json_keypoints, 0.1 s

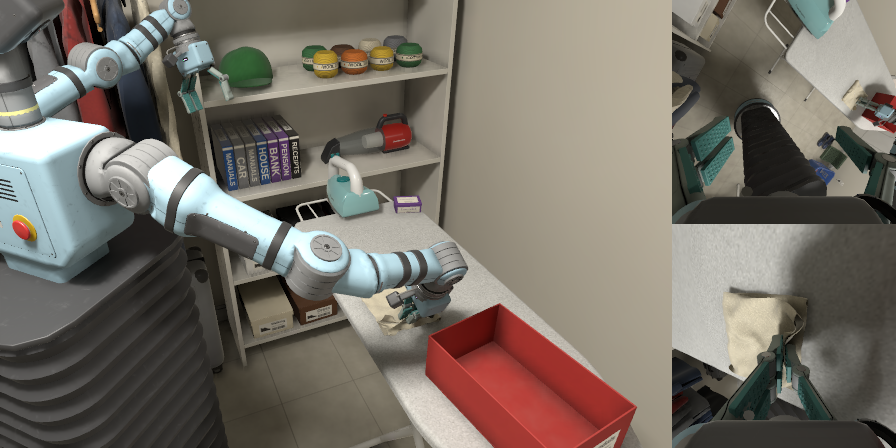R 321 -567 906, 34 32 -89, -61 -64 -46, 2. L 520 17 1236, -8 -34 -94, -12 -93 35, 120. Camera -481 -766 1624, 78 36 -52, 40 -92 -3
{"right": {"points": [280.1, -605.2, 1012.4, 327.3, -559.7, 911.2, 313.7, -573.8, 901.0]}, "left": {"points": [529.4, 58.2, 1347.8, 511.1, -48.0, 1260.2, 528.1, 81.9, 1211.0]}}

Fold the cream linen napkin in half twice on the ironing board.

{"right": {"points": [288.5, -596.7, 1016.6, 328.6, -557.2, 910.0, 313.7, -572.6, 901.3]}, "left": {"points": [529.9, 58.4, 1347.6, 511.5, -47.9, 1260.1, 528.5, 82.1, 1210.7]}}
